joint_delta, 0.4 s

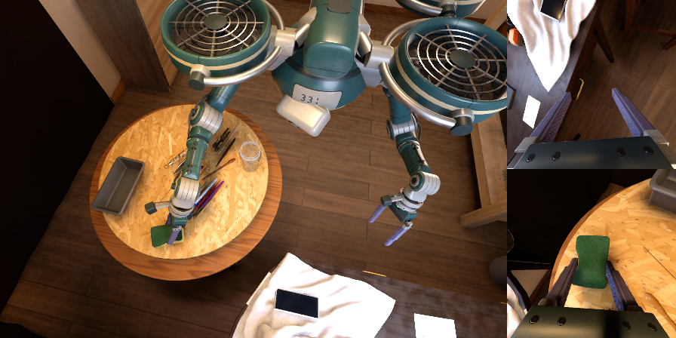R joints 49 27 -33 55 18 -73 -104, 510 -358 27, 39 -33 -86, -86 -46 -21, 52. L joints -3 25 16 105 38 -83 110, 345 313 -14, 43 -15 -89, -83 -47 -32, 80. Torso joints 641. Camera 631 -58 882, -42 -9 -90, -22 98 0

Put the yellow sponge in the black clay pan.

R579441487331492571467498 L500500500500500499500500
